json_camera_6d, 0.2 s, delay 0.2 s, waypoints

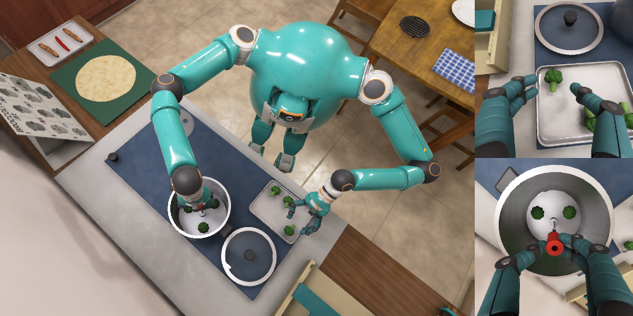R -124 148 821, -3 41 91, 98 -17 10, 15, tips 0 -17 145, 12 15 147, -12 15 146. L 219 235 939, -49 70 51, -68 -68 29, 50, tips 0 34 146, 12 -33 147, -12 -33 146. Base. Camera 1028, 4 -40 -92
{"right": {"position": [-0.124, 0.148, 0.821], "rotation": [-0.202, -0.896, 0.394, 0.979, -0.175, 0.105], "gripper": 0.015, "thumb": [0.000, -0.017, 0.145], "index": [0.012, 0.015, 0.147], "middle": [-0.012, 0.015, 0.146]}, "left": {"position": [0.219, 0.235, 0.939], "rotation": [-0.549, 0.206, -0.810, -0.677, -0.679, 0.285], "gripper": 0.050, "thumb": [0.000, 0.034, 0.146], "index": [0.012, -0.033, 0.147], "middle": [-0.012, -0.033, 0.146]}, "base": [0.000, 0.000, 0.000]}

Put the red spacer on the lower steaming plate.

{"right": {"position": [-0.126, 0.154, 0.844], "rotation": [-0.202, -0.897, 0.394, 0.979, -0.175, 0.103], "gripper": 0.002, "thumb": [0.000, -0.004, 0.140], "index": [0.012, 0.002, 0.142], "middle": [-0.012, 0.005, 0.143]}, "left": {"position": [0.218, 0.235, 0.939], "rotation": [-0.557, 0.205, -0.805, -0.668, -0.686, 0.288], "gripper": 0.051, "thumb": [0.000, 0.034, 0.146], "index": [0.012, -0.034, 0.147], "middle": [-0.012, -0.033, 0.146]}, "base": [-0.001, 0.000, 0.000]}
